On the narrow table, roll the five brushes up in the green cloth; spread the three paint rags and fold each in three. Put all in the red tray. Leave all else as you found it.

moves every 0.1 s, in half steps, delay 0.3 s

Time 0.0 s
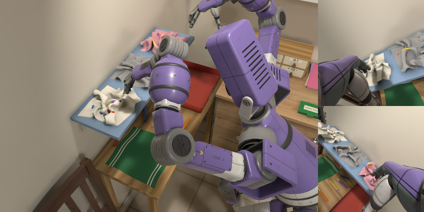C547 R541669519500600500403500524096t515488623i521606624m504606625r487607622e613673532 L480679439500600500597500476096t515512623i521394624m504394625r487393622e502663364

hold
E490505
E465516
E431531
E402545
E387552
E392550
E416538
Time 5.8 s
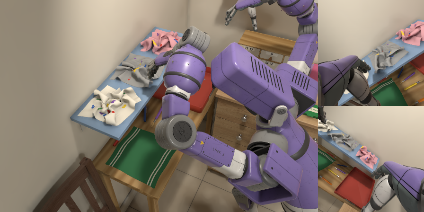C547 R577669518500600500411500545096t515488623i521606624m504606625r487607622e651673514 L500679455500600500589500455096t515512623i521394624m504394625r487393622e504663377

hold
hold
hold
hold
hold
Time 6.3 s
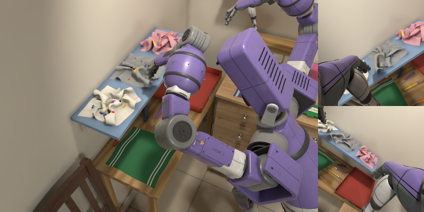C547 R577669518500600500411500545096t515488623i521606624m504606625r487607622e651673514 L500679455500600500589500455096t515512623i521394624m504394625r487393622e504663377

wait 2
R496504497496500500500
R487514493487502502500
R474528488478506505500e498508505
R463542480466508504500e498510505
R456550471454512503500e496514509
R449560461441516503500e496522513
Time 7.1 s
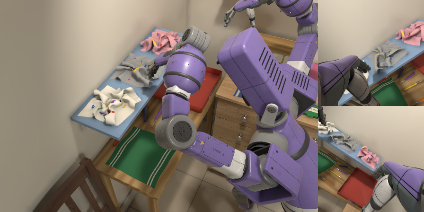C547 R575671517499600493411502546096t515488623i521606624m504606625r487607622e650674515 L500679455500600500589500455096t515512623i521394624m504394625r487393622e504663377

R444566452428522500500e496528515
R443566446418528497500e494528514
R440566438405536490500e493536517
R442560438396544481500e491540518
R442556442387548472500e493542517
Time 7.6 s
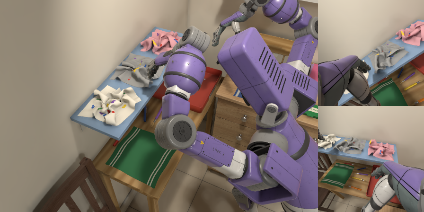C547 R561686505492582443419528552096t515488623i521606624m504606625r487607622e649678518 L500680455500600500589500455096t515512623i521394624m504394625r487393622e504662377

R443554448381552459500e490540516
R444552461380554449500e494542514
R445558472380556440500e493544513
R450566480382554430500e492540511
R458578488388550424500e493534508
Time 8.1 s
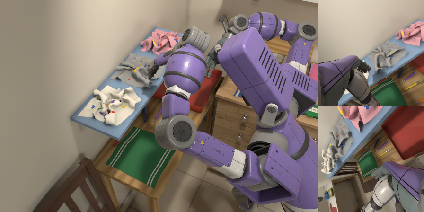C547 R546697489470510405450583524096t515488623i521606624m504606625r487607622e647688522 L500679455500600500589500455096t515512623i521394624m504394625r487393622e504662377

R466590490391546421500e495534507
R477598489397542420500e492536506
R489596488410536424500e496528504
R500594482421532428500e495522503
R507586479435526437500e496520500
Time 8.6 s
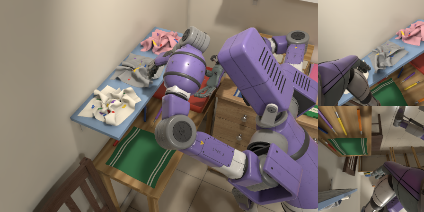C547 R530718486413467464504569428096t515488623i521606624m504606625r487607622e645700525 L500679455500600500589500455096t515512623i521394624m504394625r487393622e504663377

R512576478446520447500
R512558480459516458500
R511540486472512471500
R507522492486506485500
R504506498495500494500
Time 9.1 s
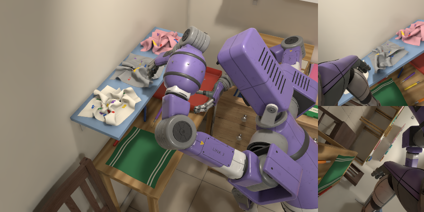C547 R531744482401513498503505400096t515488623i521606624m504606625r487607622e643707526 L500679455500600500589500455096t515512623i521394624m504394625r487393622e504663377

hold
R500500500
hold
hold
R496502502499504498500
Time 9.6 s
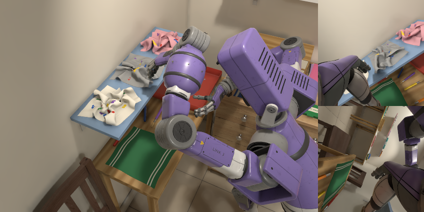C547 R532748481403524499499495400096t515488623i521606624m504606625r487607622e643708526 L500679455500600500589500455096t515512623i521394624m504394625r487393622e504663377

R490504507495508494500
R483510511489514488500
R476514514485520483500
R471518517478526478500
R467524519472532471500
R463528521468540467500
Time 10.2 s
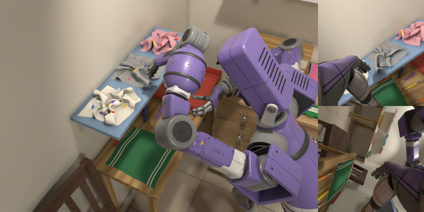C547 R530750482404528504493491401096t515488623i521606624m504606625r487607622e642710526 L500679455500600500589500455096t515512623i521394624m504394625r487393622e504663377

R463528521462544465500
R469532518457546463500
R471534514454552463500
R475534508454554463500
R479532504454556463500e451540500
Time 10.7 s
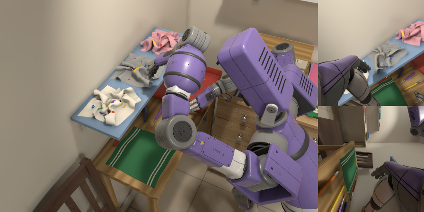C547 R521758488421557522456471415096t515488623i521606624m504606625r487607622e635717528 L500679455500600500589500455096t515512623i521394624m504394625r487393622e504663377

R485528501455558464500e445532498
R491524496459560467500e440528497
R497520490462556470500e442524496
R501514488469554473500e442518496
R504510489474554475500e441514494
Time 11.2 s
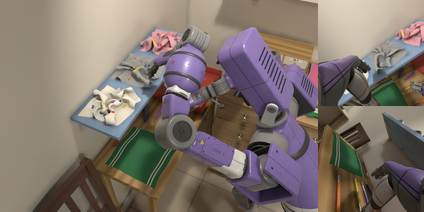C547 R517768490459589520412467466096t515488623i521606624m504606625r487607622e622728528 L500679455500600500589500455096t515512623i521394624m504394625r487393622e504662377

R506504490478550479500e446510491
R507500492485544483500e453508492
R510500493490538485500e456506493
R508498494492530488500e465502493
R506496495495524491500e472502494
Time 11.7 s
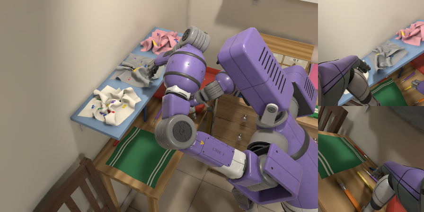C547 R518772487487599507402486517096t515488623i521606624m504606625r487607622e606733526 L500679455500600500589500455096t515512623i521394624m504394625r487393622e504662377

R504496498497516495500e480500496
R502500499499508498500
hold
hold
hold
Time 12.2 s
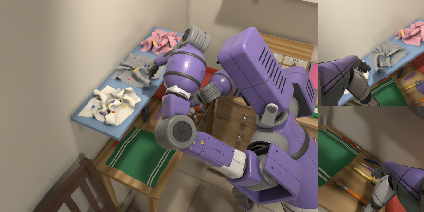C547 R520771485500600500412500548096t515488623i521606624m504606625r487607622e598734525 L500680455500600500589500455096t515512623i521394624m504394625r487393622e504663377

R499506498t500504501i500497501m500496500r500496500
R498512496t500509501i500491501m500490500r500491500
R498514496t500511501i500489501m500488500r500488500
R498514496t500513500i500488500m500488500r500488500
R498514496t500512500i500489500m500488500r500488500
R496514497t500512500i500489500m500488500r500488500
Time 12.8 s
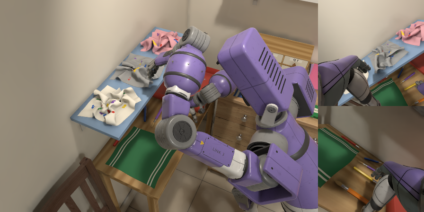C547 R520773485500600500413500549094t515493624i521601626m504602625r488602622e597735524 L500679455500600500589500455096t515512623i521394624m504394625r487393622e504663377

R496514497t500513500i500489500m500488500r500488500
R498512496500502500500t500512500i500489500m500488500r500488500
R498512496t500510500i500489500m500490500r500493500
R498514496t500508499i500494499m500497499r500495500
R496514497t500499500i500498500m500498500r500498500
